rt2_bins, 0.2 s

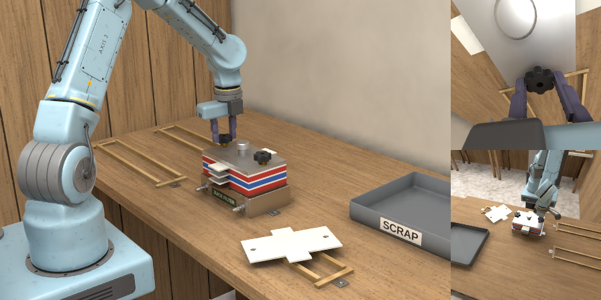R 536 132 142, 1 0 -100, -99 11 -1, 35. Base. Camera -273 -1059 634, 52 78 -35, 82 -57 -5

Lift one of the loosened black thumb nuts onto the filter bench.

0 127 133 129 126 129 215 255 128 128 128
